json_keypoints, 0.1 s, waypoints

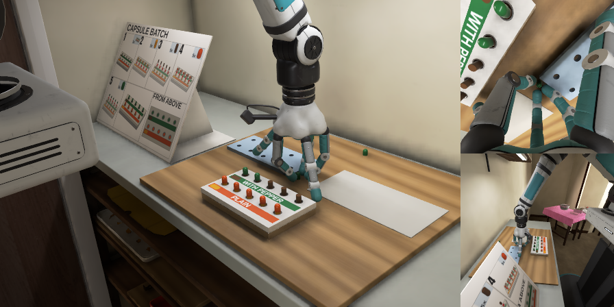R 583 -9 27, 0 0 -100, 97 -22 0, 16, tips 0 -16 146, 112 -36 130, 10 13 146, -9 12 147, -109 -36 133. Base. Camera 2 -589 451, 53 74 -41, 79 -61 -8
{"arm": {"points": [582.8, -9.5, 147.2, 565.5, -5.1, 27.2, 600.6, -13.2, 27.2], "thumb": [0.0, -16.3, 146.1], "index": [112.0, -36.4, 130.0], "middle": [10.0, 12.8, 146.1], "ring": [-9.4, 12.5, 146.5], "little": [-108.8, -35.5, 132.8]}, "base": [0.0, 0.0, 0.000]}

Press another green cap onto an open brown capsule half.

{"arm": {"points": [582.8, -6.9, 147.3, 568.9, -4.2, 27.3, 596.0, -10.1, 27.2], "thumb": [0.0, -12.8, 146.1], "index": [113.8, -36.7, 128.2], "middle": [7.4, 9.7, 146.1], "ring": [-6.7, 8.8, 146.4], "little": [-112.7, -36.9, 128.8]}, "base": [0.4, 0.4, -0.001]}
